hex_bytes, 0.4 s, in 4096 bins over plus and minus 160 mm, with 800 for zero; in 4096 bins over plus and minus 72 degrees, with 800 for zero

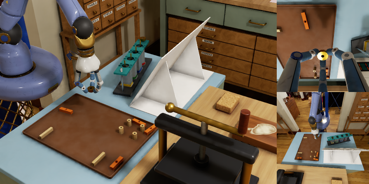R -206 746 1136, 1 100 0, 90 -1 43, 24, tips 0 -21 146, 17 9 146, -17 10 146. Base. Camera 1660, -2 56 83, 100 3 0

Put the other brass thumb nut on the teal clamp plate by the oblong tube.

947BFF6357F67FD644EFE800800800800800800800800800800800800
